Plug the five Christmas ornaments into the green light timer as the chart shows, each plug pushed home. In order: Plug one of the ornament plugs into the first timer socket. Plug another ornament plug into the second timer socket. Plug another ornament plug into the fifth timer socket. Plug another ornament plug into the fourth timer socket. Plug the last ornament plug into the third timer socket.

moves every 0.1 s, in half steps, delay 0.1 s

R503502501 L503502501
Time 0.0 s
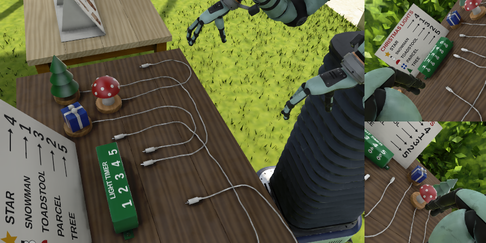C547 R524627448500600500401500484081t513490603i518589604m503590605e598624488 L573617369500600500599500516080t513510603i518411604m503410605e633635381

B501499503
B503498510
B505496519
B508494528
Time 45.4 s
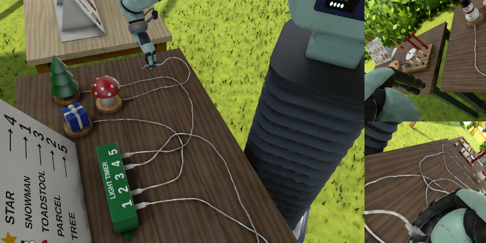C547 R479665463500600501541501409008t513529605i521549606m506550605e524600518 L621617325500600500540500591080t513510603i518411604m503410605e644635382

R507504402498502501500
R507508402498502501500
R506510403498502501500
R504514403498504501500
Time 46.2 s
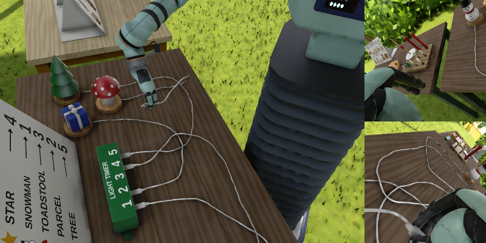C547 R482670420501600501538501408008t513529605i521549606m506550605e509611496 L621617325500600500540500591080t513510603i518411604m503410605e644635382

R504516403498504501500e482534429
R505516405e487532424
R505514405499502503500
R505514405499502503500
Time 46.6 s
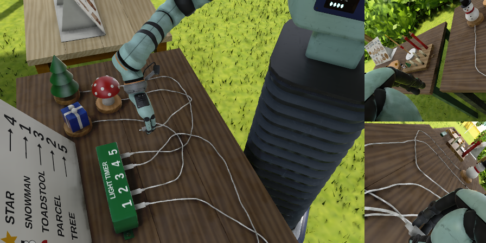C547 R482673398501600501537500407008t513529605i521549606m506550605e505618478 L621617325500600500540500591080t513510603i518411604m503410605e644635382

R504518408498504501500
R503522412
R503526426
R504530441
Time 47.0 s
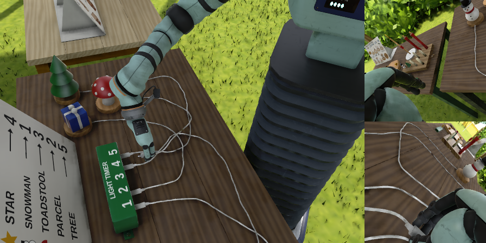C547 R482677378501600500535500406008t513529605i521549606m506550605e505622460 L621617325500600500540500591080t513510603i518411604m503410605e644635382

R505526458
R503522474
R503512488
hold
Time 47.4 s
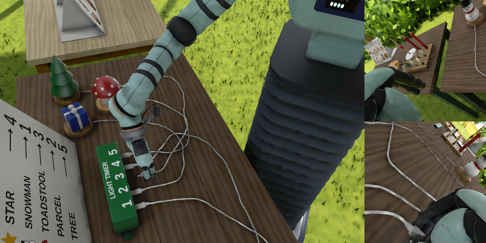C547 R483683369501600500535500406008t513529605i521549606m506550605e506623452 L621617325500600500540500591080t513510603i518411604m503410605e644635382

hold
hold
hold
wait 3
R493500499500502500500
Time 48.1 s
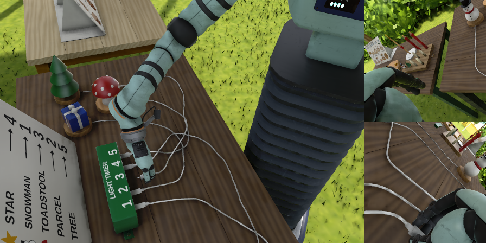C547 R483683369500600500535500406008t513529605i521549606m506550605e506623452 L621617325500600500540500591080t513510603i518411604m503410605e644635382

R483500497501504502500
R480500496
R481500493500502500500
R483498492
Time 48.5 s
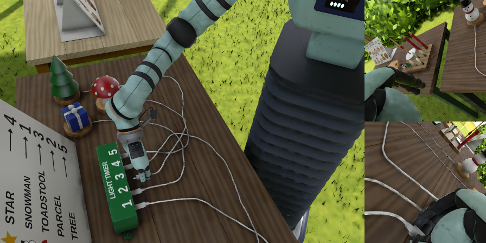C547 R479683368500600500533500406008t513529605i521549606m506550605e505622449 L621617325500600500540500591080t513510603i518411604m503410605e644635382

R487500495
R488500499
R491500500
R493502499501498502500
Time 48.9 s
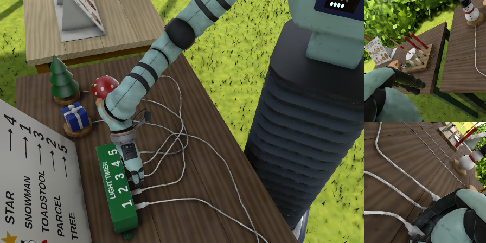C547 R476683367500600500533500405008t513529605i521549606m506550605e504621446 L621617325500600500540500591080t513510603i518411604m503410605e644635382

R493502499
hold
hold
hold
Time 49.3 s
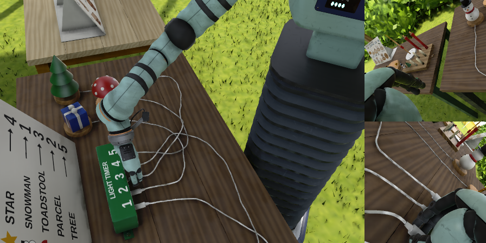C547 R475683367500600501534501406008t514529605i521549606m506550605e504621445 L621617325500600500540500591080t513510603i518411604m503410605e644635382

R494500501t501520492i497489496m498491497
R491500500t502523490i497487495m498489496
R488502499t502524489i497486494m499488495
R484502499
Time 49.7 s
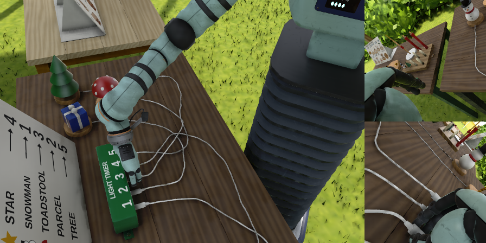C547 R474683366500600501534501406007t515530604i521550606m505550606e504620444 L622617325500600500540500591080t513510603i518411604m503410605e644635382

R482502499t501523489
R482502499
R487502500t499522490m498486493
hold
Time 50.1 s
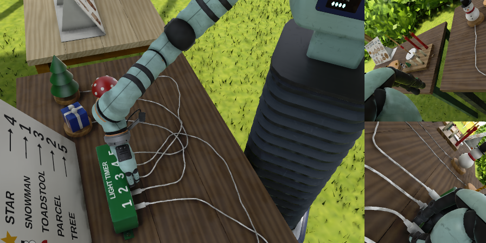C547 R473683366500600501534501406007t516531604i522551606m506551606e503620442 L622617325500600500540500591080t513510603i518411604m503410605e644635382

hold
hold
R499502503t499511496i497492497m500493497
R503500503t501500500i500499500m501500500
R503500503t501499500i500501500m500501500
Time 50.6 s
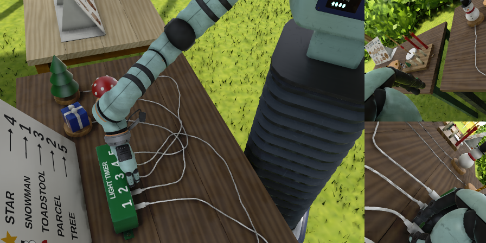C547 R473683366500600501534501406008t515530604i522551606m506551606e503620443 L621617325500600500540500591080t513510603i518411604m503410605e644635382

R504498505t501499500i500502500m500502500
R507486506t500499500i500502500m499502500
R510472507t500498500i500502500m500502500
R516460519t499491500i499508499m500507499
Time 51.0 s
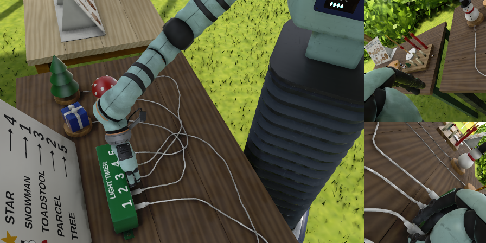C547 R474680367500600501533501406012t516529604i522553606m506554606e503620447 L621617325500600500540500591080t513510603i518411604m503410605e644635382

R522454534t498486500i499512499m500511499
R529460557t497482500i499515499m500515499
R534470577t498481500i499516500m500516500e503496591
R534474588t499481500i499516500m500517500e510492597
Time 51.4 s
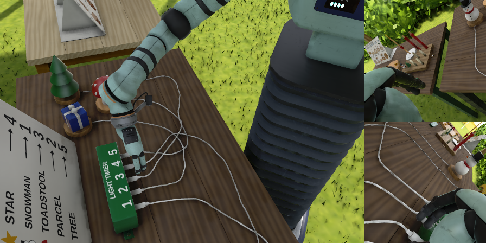C547 R479671376499600501533501406041t514513605i521567605m506567605e502619464 L621617325500600500540500591080t513510603i518411604m503410605e644635382

R537476593t500483500i499517500m500517500e511484599
R538476592t500485499i499514499m500515500e514476597
R536478591e519472593
R532480582e522472580
